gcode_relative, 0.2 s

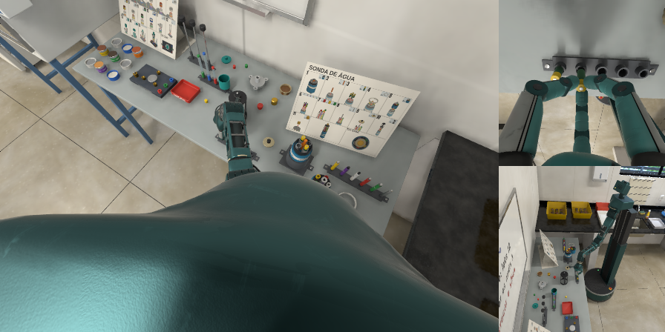R 539 224 898, 0 0 -100, -71 -70 0, 9, tips 0 -13 152, 10 6 152, -12 7 152. Base. Head 15 67. Camera 87 15 1688, 38 10 -92, 25 -97 0

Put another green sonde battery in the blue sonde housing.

G91 G1 X-1.6 Y-22.0 Z21.0 A-0.1 B0.4 C-1.4 S0.0
M100 (thumb) 0.0 1.2 -0.8
